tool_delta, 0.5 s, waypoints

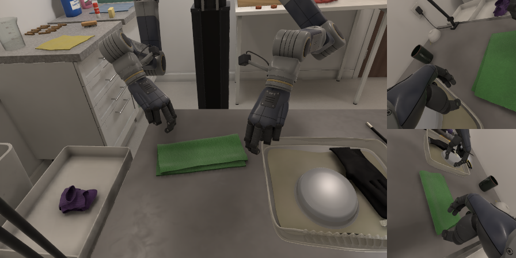R -123 416 590, 1 100 0, 75 0 -66, 43, tips 15 18 125, 24 76 126, 6 76 126, -10 40 66, -21 39 59. L 131 416 486, 0 100 1, 56 -1 83, 35, tips 15 -22 125, 24 -72 126, 6 -73 125, -10 -41 66, -21 -39 60. Base. Camera 1267, -5 60 80, 100 8 0

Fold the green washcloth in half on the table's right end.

R500499500500500500499t500500500i500500500m500500500r500500500l500500500 L536507558501500449497t500499500i500501500m500502500r500500500l500499499 B500500500
